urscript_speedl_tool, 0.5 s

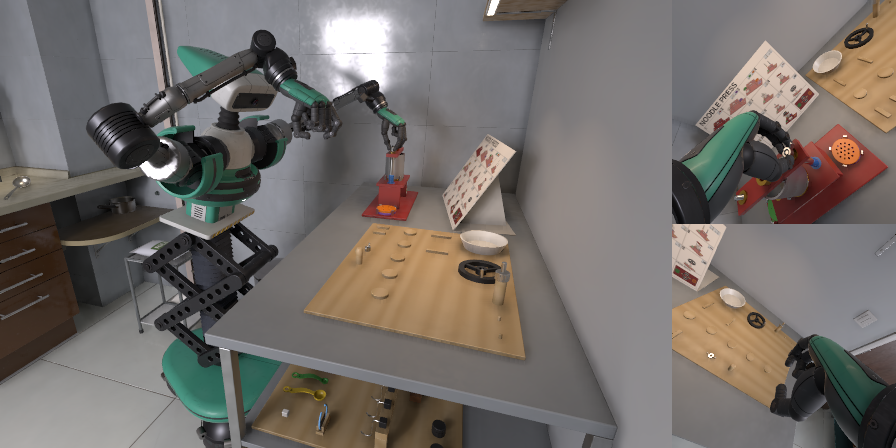R -43 120 857, 5 100 -2, 95 -6 -30, 17, tips 17 24 106, 17 70 108, 6 43 74, -10 40 66, -21 39 59. L 203 210 1365, 0 100 1, -89 0 45, 8, tips 15 -36 124, 24 -60 125, 7 -58 125, -9 -40 58, -21 -40 53. Base. Camera 447, 0 35 94, 100 0 0

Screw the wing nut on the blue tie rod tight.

speedl(in_tool([0.000, 0.000, 0.000, 0.00, 0.00, 0.00]), a=5) # right
rq_move(209) # right
set_thumb([0.000, 0.000, 0.000]) # right
set_index([0.000, 0.000, 0.000]) # right
set_middle([0.000, 0.000, 0.000]) # right
set_ring([0.000, 0.000, 0.000]) # right
set_little([0.000, 0.000, 0.000]) # right
speedl(in_tool([-0.002, 0.001, 0.000, 0.01, 0.00, 1.96]), a=5) # left
rq_move(255) # left
set_thumb([0.000, 0.002, 0.002]) # left
set_index([0.000, -0.002, 0.001]) # left
set_middle([0.000, 0.000, 0.000]) # left
set_ring([-0.002, -0.003, -0.004]) # left
set_little([-0.001, -0.002, -0.002]) # left
set_base([0.000, 0.000, 0.000])
